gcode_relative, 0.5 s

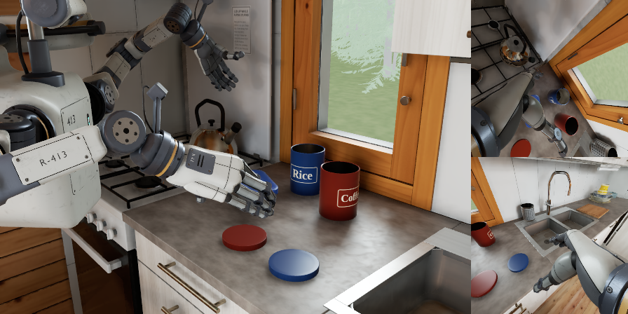R 438 -193 237, 22 56 -80, 97 -19 13, 96, tips 15 -12 123, 21 103 125, 4 106 126, -12 107 122, -28 104 103. L 409 375 361, 86 -13 -49, 19 -81 55, 96, tips 15 36 106, 21 -130 107, 4 -131 108, -13 -131 105, -31 -125 83. Camera 507 -868 534, -9 94 -32, 100 9 -2

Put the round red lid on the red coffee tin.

T2 G91 G1 X21.5 Y-118.8 Z-41.8 A-42.4 B-3.8 C-8.4 S96.0
